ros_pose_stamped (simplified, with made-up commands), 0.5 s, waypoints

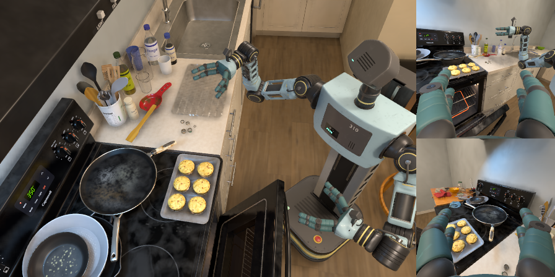R 462 -404 1252, 99 11 -12, 12 -99 8, 112, tips 19 -66 131, 19 66 131, -19 66 131, -19 -66 131. L 454 162 1149, 16 -98 -10, -98 -17 8, 112, tips 19 66 131, 19 -66 131, -19 -66 131, -19 66 131. Camera 903 354 2001, -30 -55 -78, -82 56 -8
right_pose: {position: {x: 0.4624, y: -0.4042, z: 1.2525}, orientation: {x: -0.744, y: -0.072, z: -0.665, w: 0.009}}
right_gripper: {position: 0.1117}
right_thumb: {thumb_x: 0.0186, thumb_y: -0.0658, thumb_z: 0.1312}
right_index: {index_x: 0.0186, index_y: 0.0657, index_z: 0.1312}
right_middle: {middle_x: -0.0186, middle_y: 0.0657, middle_z: 0.1312}
right_ring: {ring_x: -0.0186, ring_y: -0.0657, ring_z: 0.1312}
left_pose: {position: {x: 0.4537, y: 0.1616, z: 1.1491}, orientation: {x: 0.586, y: -0.456, z: 0.492, w: 0.453}}
left_gripper: {position: 0.1117}
left_thumb: {thumb_x: 0.0186, thumb_y: 0.0661, thumb_z: 0.1310}
left_index: {index_x: 0.0186, index_y: -0.0662, index_z: 0.1310}
left_middle: {middle_x: -0.0186, middle_y: -0.0662, middle_z: 0.1310}
left_ring: {ring_x: -0.0186, ring_y: 0.0662, ring_z: 0.1310}

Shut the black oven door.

right_pose: {position: {x: 0.4628, y: -0.4042, z: 1.2017}, orientation: {x: -0.743, y: -0.072, z: -0.665, w: 0.009}}
left_pose: {position: {x: 0.4539, y: 0.1616, z: 1.0980}, orientation: {x: 0.586, y: -0.457, z: 0.492, w: 0.453}}
